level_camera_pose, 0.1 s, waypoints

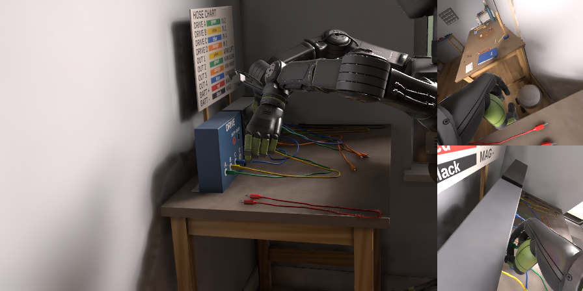R 99 396 1695, -23 97 5, 40 5 92, 0, tips 15 36 106, 18 57 109, 7 45 63, -10 43 56, -22 42 51. L 51 366 1214, -22 97 8, 31 0 95, 9, tips 17 -30 107, 18 -64 108, 6 -43 74, -10 -40 66, -21 -40 60. Base. Camera 504, -2 26 97, 100 7 0
R525599674477597505540505592000t500500500i500500500m500500500r500500500l500500500 L513591554478597508531500595009t500500500i500500500m500500500r500500500l500500500 B500500500

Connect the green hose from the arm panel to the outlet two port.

R524599674477597506540504592000t505516491i504484490m500499501l501499502 L513591554478597508531499595010
